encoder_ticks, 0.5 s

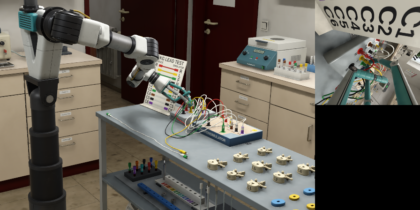R joints 74 4 -118 68 38 -92 135, 730 -103 76, 53 -63 -57, 34 -46 82, 40, tips 0 53 154, 12 7 199, -11 7 199. Torso joints 489. Base. Camera -838 -1829 763, 60 75 -28, 79 -62 2
2887,2088,711,2816,2485,999,3579,40,0,53,154,12,7,199,-11,7,199,489,0,0,2048

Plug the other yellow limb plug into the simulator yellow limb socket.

3010,2232,757,3119,2538,972,3482,40,0,53,154,12,7,198,-12,7,199,489,0,0,2048
